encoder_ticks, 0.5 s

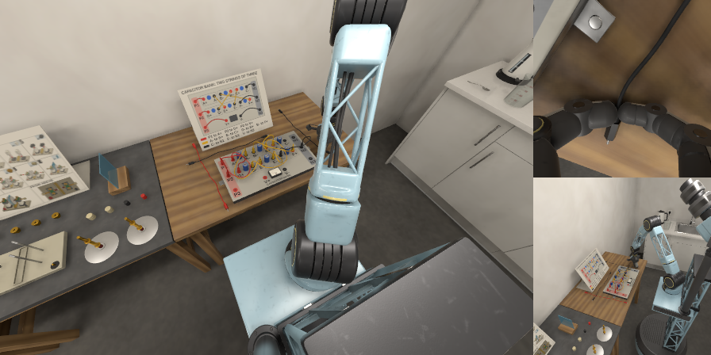R joints 32 37 -8 114 -5 26 17, 512 -403 3, -4 -12 -99, 63 -77 7, 0, tips 0 -17 157, 30 125 157, 0 6 160, -30 124 157. Torso joints 510. Base. Camera 4 173 789, 51 -24 -83, -43 -90 0
2416,2473,1961,3349,1986,2346,2246,0,0,-17,157,30,125,157,0,6,160,-30,124,157,510,0,0,2048

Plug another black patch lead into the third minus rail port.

2412,2452,1958,3353,1985,2363,2246,0,0,-14,157,30,118,162,0,2,158,-30,118,163,510,0,0,2048
